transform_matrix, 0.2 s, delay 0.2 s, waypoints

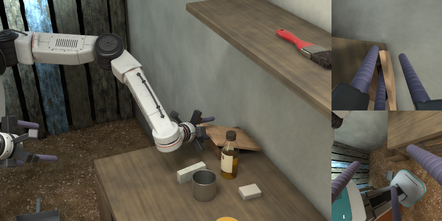R 422 -104 235, 9 80 -60, 97 -20 -11, 116. L 782 394 76, 31 89 -34, 27 26 93, 54. Camera 1154 -917 964, -33 79 -51, 93 36 -3
right matrix: 0.209 0.974 0.090 0.422 0.574 -0.197 0.795 -0.104 0.792 -0.114 -0.600 0.235; gripper: 0.116
left matrix: -0.912 0.273 0.307 0.782 0.377 0.258 0.890 0.394 0.164 0.927 -0.338 0.076; gripper: 0.054

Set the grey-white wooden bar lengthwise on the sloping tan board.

right matrix: 0.209 0.974 0.089 0.422 0.573 -0.196 0.796 -0.104 0.793 -0.115 -0.599 0.235
left matrix: -0.912 0.278 0.301 0.779 0.372 0.254 0.893 0.390 0.172 0.926 -0.335 0.078
